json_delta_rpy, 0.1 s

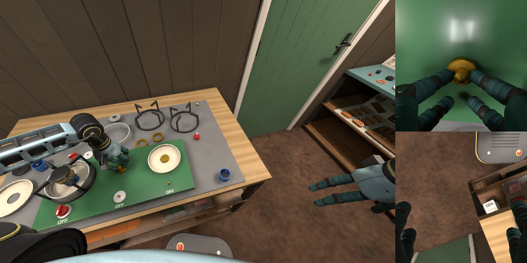R 274 -348 220, -1 0 -100, 0 100 0, 112, tips 19 -66 131, 19 66 131, -19 66 131, -19 -66 131. L 369 359 71, 0 0 -100, -46 89 0, 17, tips 18 17 131, 19 -16 131, -19 -16 131, -19 16 131. Base. Camera 128 9 611, 63 7 -77, 11 -99 0

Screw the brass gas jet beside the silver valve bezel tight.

{"left": {"position": {"x": 0.9, "y": -2.0, "z": 0.1}, "rotation": {"roll": 0.1, "pitch": -0.1, "yaw": -5.7}, "grip": 0.00, "thumb": {"thumb_x": 0.0, "thumb_y": -3.7, "thumb_z": -1.0}, "index": {"index_x": 0.0, "index_y": 5.7, "index_z": -1.6}, "middle": {"middle_x": 0.0, "middle_y": 5.0, "middle_z": -1.6}, "ring": {"ring_x": 0.0, "ring_y": -5.8, "ring_z": -1.6}}}
